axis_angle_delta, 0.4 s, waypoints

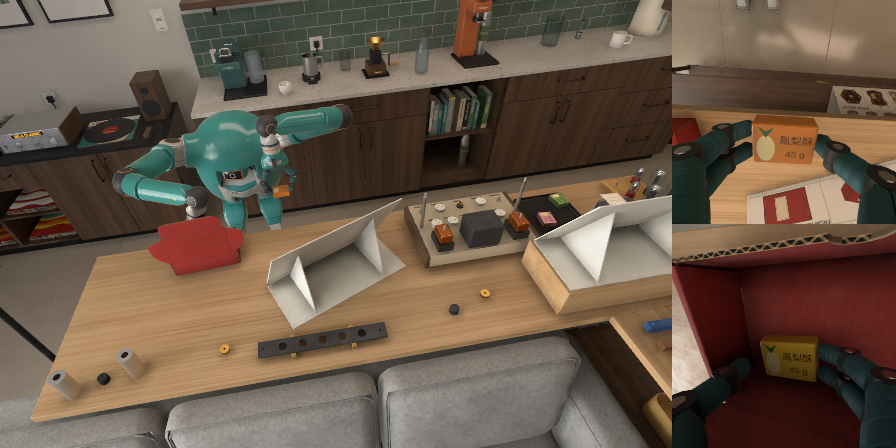R 601 -158 908, 14 -34 -93, -2 94 -35, 64, tips 0 -41 146, 12 40 147, -12 40 147. L 459 176 1022, 13 1 -99, 4 100 2, 54, tips 0 35 145, 12 -35 147, -12 -35 146. Base. Camera 1575 207 1854, -72 10 -68, 20 98 -7

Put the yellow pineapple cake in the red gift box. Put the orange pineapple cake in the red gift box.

right position: -0.8 -0.4 6.2; rotation: 0.97 0.03 0.26 12.7; thumb: 0.0 0.0 0.0; middle: 0.0 0.0 0.0
left position: 0.0 0.0 0.0; gripper: 3.9; thumb: 0.0 -0.9 -0.1; index: 0.0 0.7 -0.1; middle: 0.0 0.7 -0.1
base: 0.0 0.0 0.0
